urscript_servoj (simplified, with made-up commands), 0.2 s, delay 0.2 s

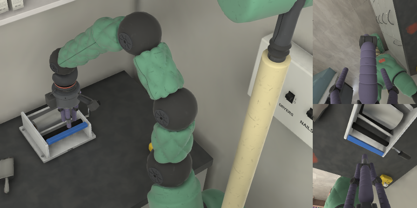R joints 75 -15 27 106 -8 42 -42, 120 -581 160, 0 -1 -100, -48 -88 1, 24. L joints -31 24 10 82 -18 76 37, 495 -12 337, 0 0 -100, 0 -100 0, 102. Torso joints 278. Camera 565 419 1334, -44 -55 -71, -82 57 6
right: servoj([1.3157, -0.2666, 0.4786, 1.8472, -0.1324, 0.7395, -0.7382])
right: rq_move(195)
left: servoj([-0.5349, 0.4103, 0.1750, 1.4339, -0.3098, 1.3190, 0.6431])
left: rq_move(0)
set_torso([0.278])

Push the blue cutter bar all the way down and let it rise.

right: servoj([1.2926, -0.3622, 0.4538, 1.9121, -0.1328, 0.8034, -0.7216])
right: rq_move(44)
left: servoj([-0.5364, 0.4123, 0.1751, 1.4321, -0.3099, 1.3191, 0.6445])
